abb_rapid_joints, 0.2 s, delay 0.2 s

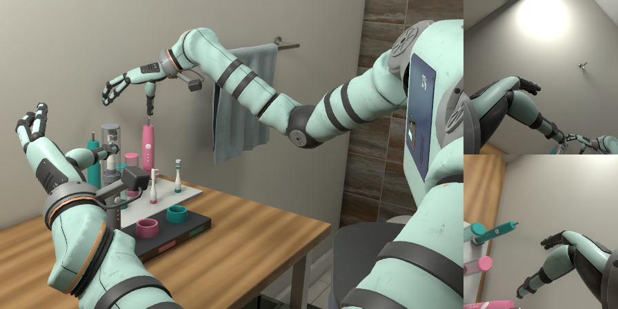R joints 39 38 15 81 69 -83 -17, 627 -424 205, 41 -17 -90, 82 49 28, 81, tips 13 -10 103, 18 89 104, 3 90 105. L joints 32 46 -34 104 23 21 97, 508 91 293, 4 -98 17, -89 -11 -44, 81, tips 13 10 103, 18 -89 104, 3 -89 105. Torso joints 292. Camera 212 715 482, 15 -94 -30, -98 -17 5
T_ROB_R: MoveAbsJ [39.3,37.7,15.0,81.4,69.1,-82.9,-16.7], vmax, fine, tool0;
T_ROB_R: g_MoveTo 80.6;
T_ROB_R: Set_thumb [12.6,-10.5,103.3];
T_ROB_R: Set_index [17.8,89.1,104.2];
T_ROB_R: Set_middle [3.4,89.7,105.2];
T_ROB_L: MoveAbsJ [31.8,46.3,-34.1,104.2,22.9,20.6,97.3], vmax, fine, tool0;
T_ROB_L: g_MoveTo 80.6;
T_ROB_L: Set_thumb [12.7,10.2,103.3];
T_ROB_L: Set_index [17.8,-89.0,104.3];
T_ROB_L: Set_middle [3.4,-89.4,105.3];
Set_torso [291.6];

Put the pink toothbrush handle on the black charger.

T_ROB_R: MoveAbsJ [44.6,39.9,17.4,76.2,69.0,-101.6,-12.7], vmax, fine, tool0;
T_ROB_R: Set_thumb [12.6,-10.3,103.3];
T_ROB_R: Set_index [17.8,89.0,104.3];
T_ROB_R: Set_middle [3.4,89.6,105.3];
